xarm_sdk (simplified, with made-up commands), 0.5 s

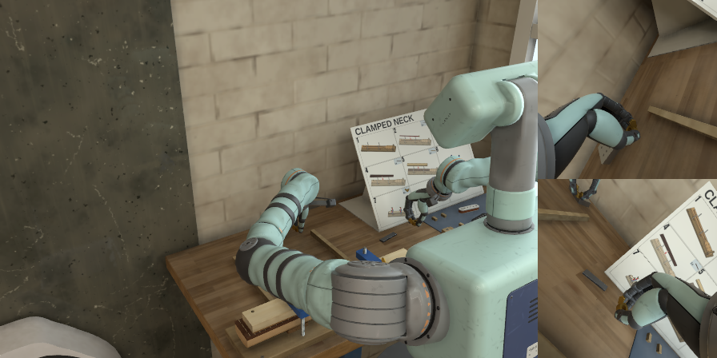R 487 -280 50, 0 0 -100, 100 5 0, 9, tips 13 29 104, 18 51 105, 4 51 105. L 635 -5 45, 1 0 -100, -91 41 -1, 8, tips 13 -29 104, 18 -48 104, 4 -52 105. Base. Camera -347 608 775, 79 -42 -45, -49 -87 -4
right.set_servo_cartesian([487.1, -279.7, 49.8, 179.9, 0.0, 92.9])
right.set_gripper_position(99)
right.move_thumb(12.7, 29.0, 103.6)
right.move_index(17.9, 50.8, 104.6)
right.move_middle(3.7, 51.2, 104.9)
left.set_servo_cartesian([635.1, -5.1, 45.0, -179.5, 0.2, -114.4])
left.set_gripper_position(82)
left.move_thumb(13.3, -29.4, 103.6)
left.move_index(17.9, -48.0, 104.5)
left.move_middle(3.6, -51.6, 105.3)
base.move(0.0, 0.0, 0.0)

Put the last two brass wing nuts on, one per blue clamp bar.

right.set_servo_cartesian([439.2, -154.2, 98.0, 179.9, -0.2, 130.5])
right.set_gripper_position(0)
right.move_thumb(13.7, 37.8, 101.0)
right.move_index(17.0, 44.3, 102.3)
right.move_middle(4.1, 49.0, 104.2)
left.set_servo_cartesian([530.8, 78.4, 85.9, -180.1, -0.1, -151.6])
left.set_gripper_position(0)
left.move_thumb(14.4, -36.5, 101.9)
left.move_index(17.4, -44.7, 103.5)
left.move_middle(3.4, -47.3, 104.4)
base.move(-0.1, 0.0, 0.0)
